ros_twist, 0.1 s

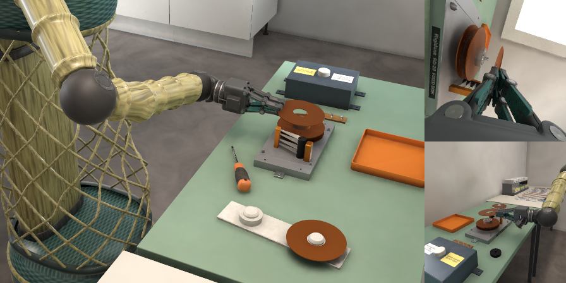R 720 -30 934, 100 6 -6, 6 0 100, 2. Camera 1089 -1362 1701, -32 78 -54, 92 40 3

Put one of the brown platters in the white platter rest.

twist: {linear: {x: -0.001, y: -0.261, z: 0.030}, angular: {x: 0.02, y: 0.13, z: -0.43}}
gripper: {position: 0.000}
